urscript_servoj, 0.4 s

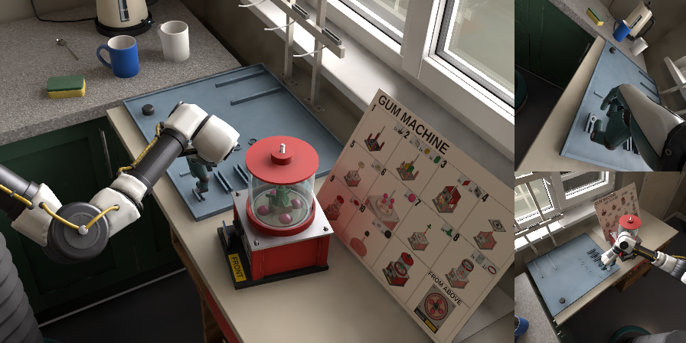R joints 13 46 90 75 -80 -52, 451 -402 38, 0 1 -100, 60 80 1, 11, tips 17 28 106, 17 66 108, 7 43 74, -10 40 66, -21 39 59. Torso joints 439. Base. Camera -346 -1048 969, 64 39 -66, 53 -85 0
servoj([0.2322, 0.7966, 1.5763, 1.3088, -1.3992, -0.9075])
rq_move(226)
set_thumb([0.017, 0.028, 0.106])
set_index([0.017, 0.066, 0.108])
set_middle([0.007, 0.043, 0.074])
set_ring([-0.010, 0.040, 0.066])
set_little([-0.021, 0.039, 0.059])
set_torso([0.439])
set_base([0.000, 0.000, 0.0000])

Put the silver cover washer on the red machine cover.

servoj([0.2273, 0.7932, 1.5760, 1.3032, -1.3936, -0.9108])
rq_move(227)
set_thumb([0.017, 0.029, 0.106])
set_index([0.017, 0.065, 0.108])
set_base([0.000, 0.000, 0.0002])
